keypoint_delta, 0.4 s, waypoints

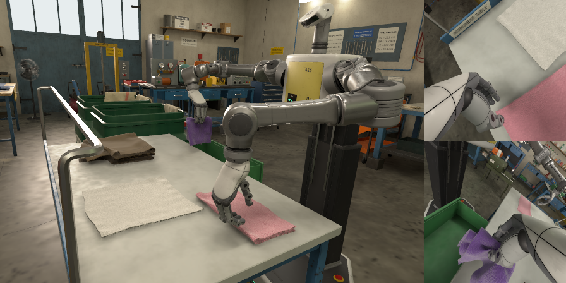R -57 271 1392, -9 99 13, 54 16 -83, 11, tips 17 40 134, 24 67 135, 6 67 135, -11 63 132. L 88 343 632, 50 80 33, 67 -60 44, 31, tips 15 -27 134, 25 -74 135, 7 -74 135, -11 -75 131. Base. Camera 1236, 1 26 96, 100 -4 0

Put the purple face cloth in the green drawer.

R515510569509502488498498506t501514495i499491497m500497499r500500499 L500500500497503497503497501t500500500i500500500m500500500r500501500 B500500500
